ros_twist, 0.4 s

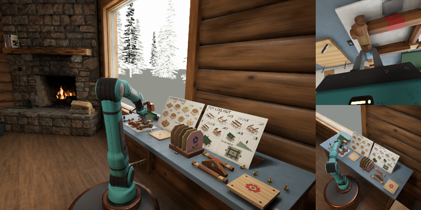R 425 252 72, 34 -2 -94, 7 100 0, 23. Base. Camera -448 -938 540, 63 74 -21, 76 -64 3

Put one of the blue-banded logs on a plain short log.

twist: {linear: {x: 0.000, y: 0.003, z: -0.022}, angular: {x: 0.00, y: 0.00, z: 0.00}}
gripper: {position: 0.000}
cmd_vel: {linear: {x: 0.000, y: 0.000}, angular: {z: 0.000}}
